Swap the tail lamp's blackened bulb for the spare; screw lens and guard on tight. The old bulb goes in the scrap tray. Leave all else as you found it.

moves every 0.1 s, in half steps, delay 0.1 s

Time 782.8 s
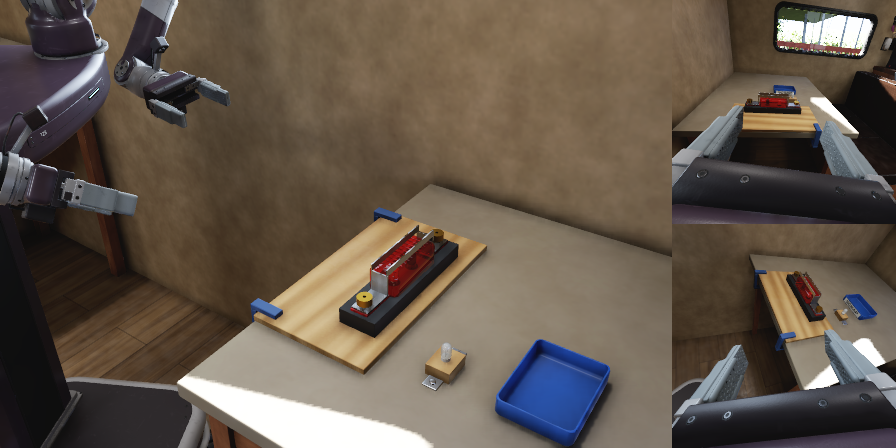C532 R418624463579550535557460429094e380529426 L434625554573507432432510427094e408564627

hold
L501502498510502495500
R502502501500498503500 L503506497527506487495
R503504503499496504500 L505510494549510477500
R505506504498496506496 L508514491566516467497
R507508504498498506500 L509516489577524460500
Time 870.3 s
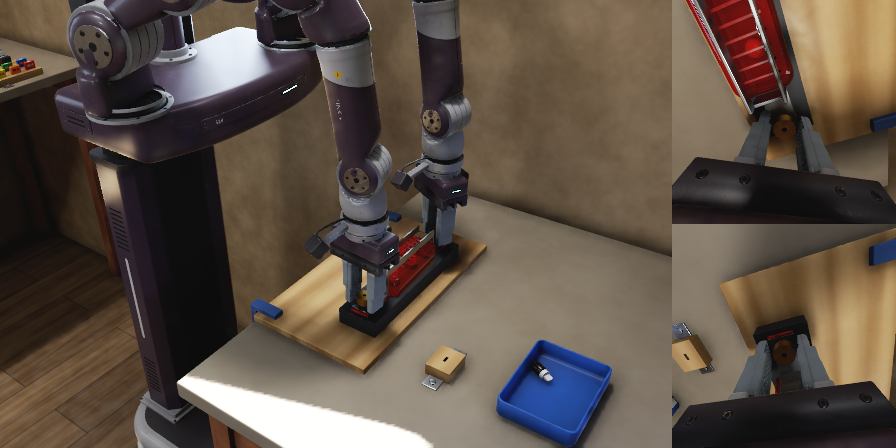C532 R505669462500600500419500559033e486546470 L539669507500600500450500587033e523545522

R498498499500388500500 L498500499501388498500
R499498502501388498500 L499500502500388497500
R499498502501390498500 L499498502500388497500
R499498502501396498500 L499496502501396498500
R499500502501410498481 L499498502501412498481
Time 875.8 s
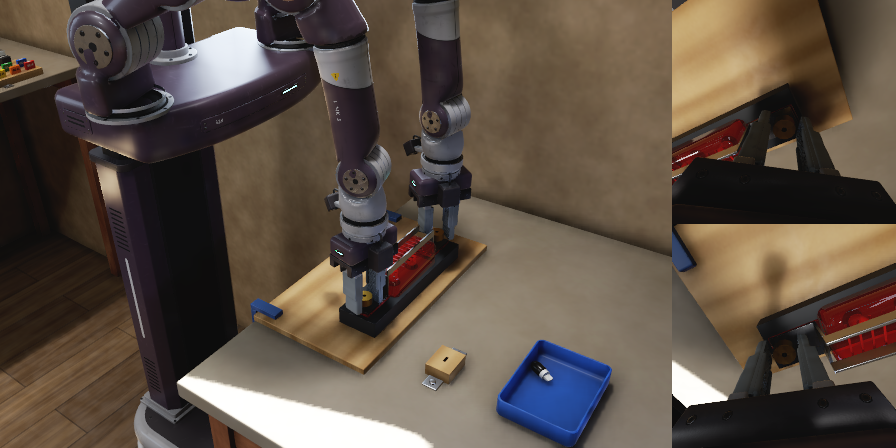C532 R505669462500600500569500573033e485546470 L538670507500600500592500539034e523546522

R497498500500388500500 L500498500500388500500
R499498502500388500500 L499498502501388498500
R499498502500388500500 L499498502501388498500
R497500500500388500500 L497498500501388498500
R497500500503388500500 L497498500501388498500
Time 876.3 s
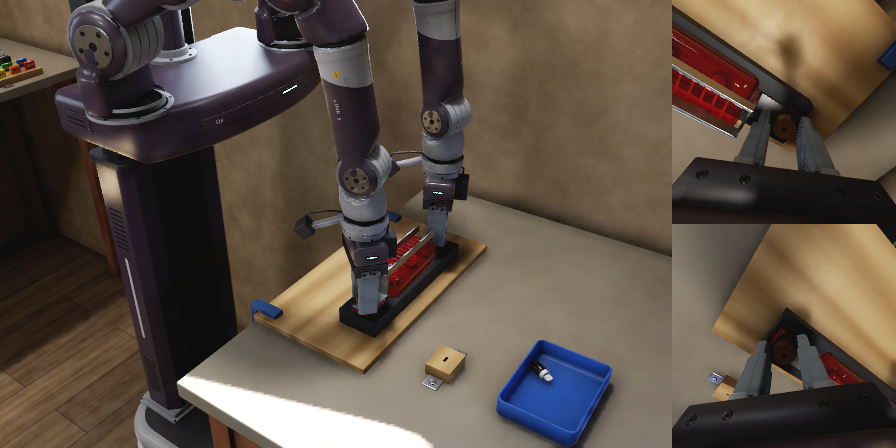C532 R505669462500600500471500596033e485546471 L539670507500600500512500599034e524546522

R499498502503390500500 L499500502501390498500
R499498502500388500500 L499500502501388498500
R499498502498388499500 L499498502501388498500
R499498502501388498500 L499498502500388497500
R497498500501388498500 L497498500500388497500
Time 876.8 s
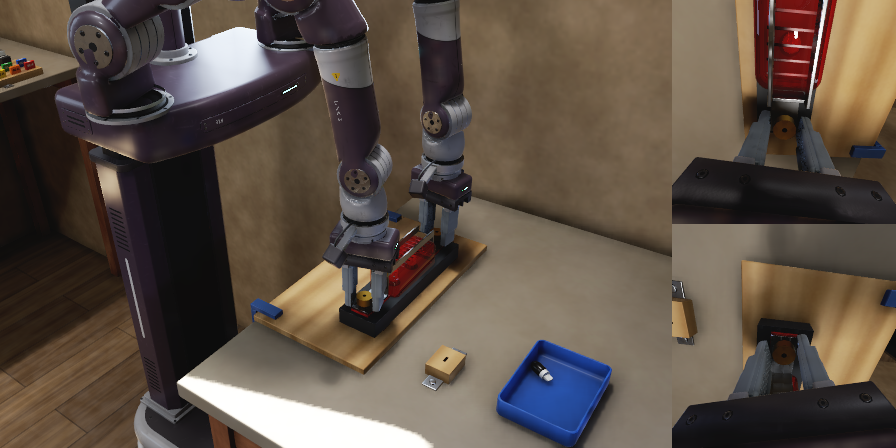C532 R505669462500600500403500524033e485546471 L539670507500600501421500561034e523546522

R498498499501386498500 L497498500501388498500
R500498500501390498500e507500498 L500498500501392498500e499502502
R499498502500404500500 L500498500501402498500
R497500500498426499481 L499498502500424500481
R497500500498486499500 L497498500500486500500
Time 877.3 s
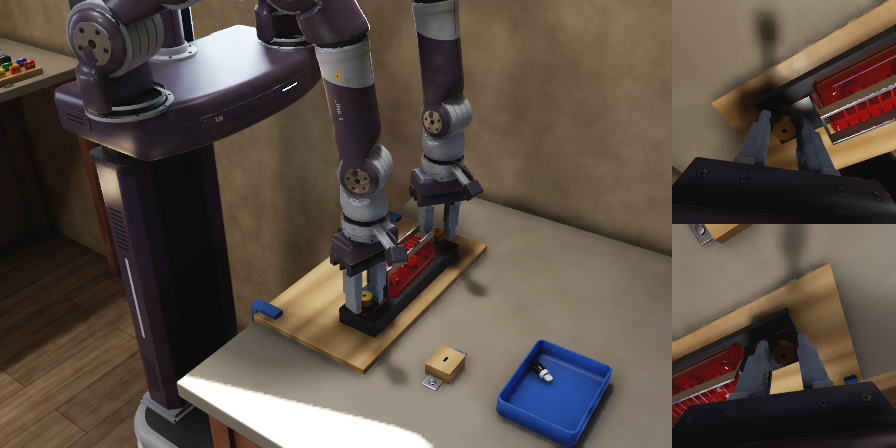C532 R505669462499600500426499433033e485546470 L539670507500600501405500469033e523546522

R499498502500548500500 L500498500498548499500
R497498500500588500500 L500498500497588500500
R497498500500606500500 L500498500497606500500
R497498500499614502500 L500498500499614502500
R497498500499614502500 L500498500499614502500
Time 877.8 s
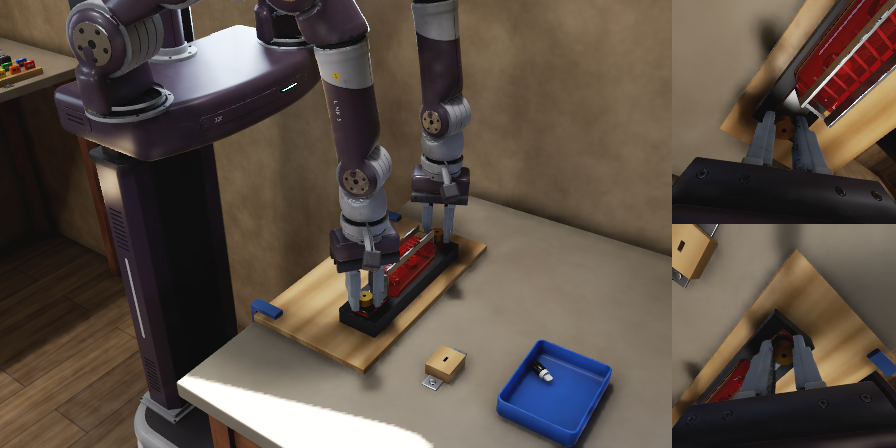C532 R505669462500600500401500484024e485546470 L539670507500600500404500526024e523546522

R497498500499614502500 L500498500499614502500
R497498500499614502500 L500498500499614502500
R497498500499612502500 L500498500499614502500
R497498500500612503500 L500498500499614502500
R498498499502612501500 L500498500499614502500
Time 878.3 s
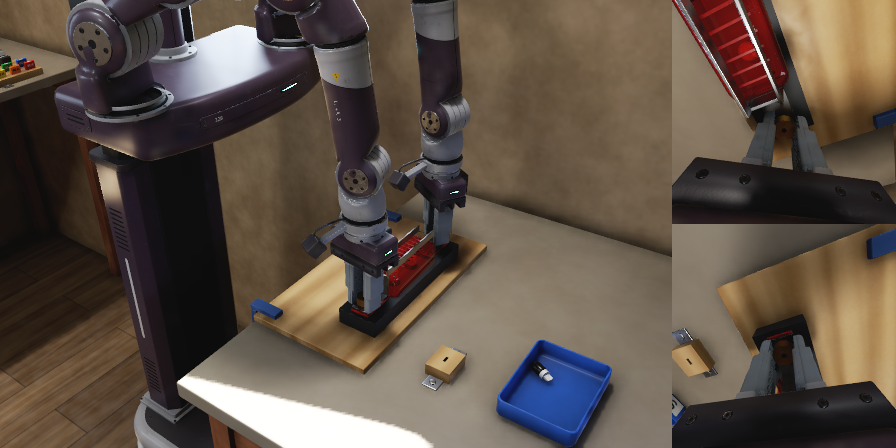C532 R505669462500600500438500578024e485546470 L538670507500600500475500597024e523546522

R498498499500612500500 L500498500499612502500
R498498499499614502500 L500498500499614502500
R498498499499612502500 L500498500499614502500
R498498499500612500500 L500498500499614502500
R498498499500612500500 L500498500499614502500
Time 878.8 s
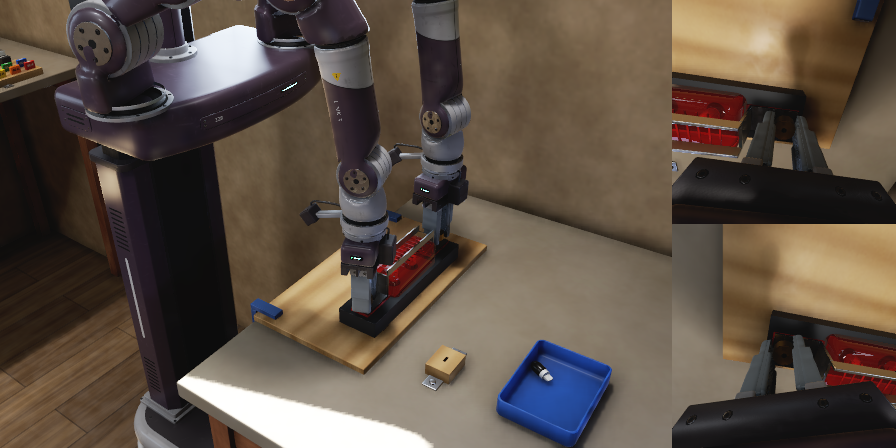C532 R505670462500600500536500593024e485546470 L538670507500600500571500571024e523546522

R498498499500612500500 L500498500499614502500
R498498499499614502500 L498498499499614502500
R498498499499614502500 L498498499499614502500
R498498499499612502500 L498498499497612503500
R498498499499612502500 L498498499497612503500
